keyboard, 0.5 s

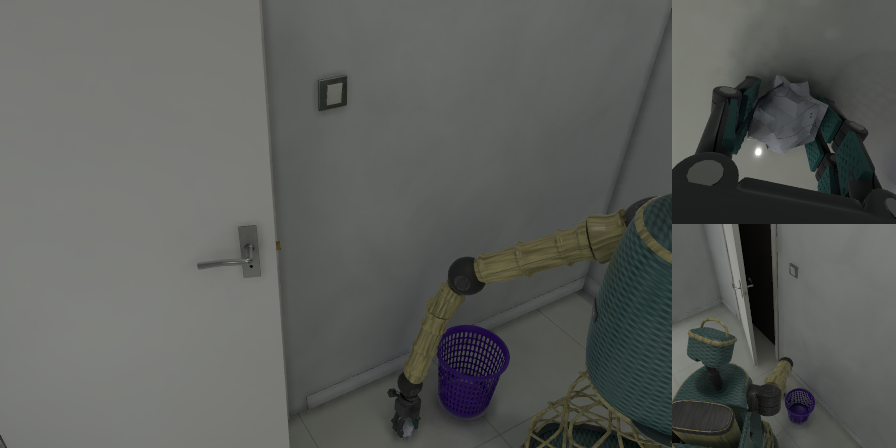R 259 1802 1330, 0 100 0, 85 0 52, 56. Camera 1829, 0 57 82, 100 0 0

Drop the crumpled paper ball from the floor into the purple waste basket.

> r15 s1 x11
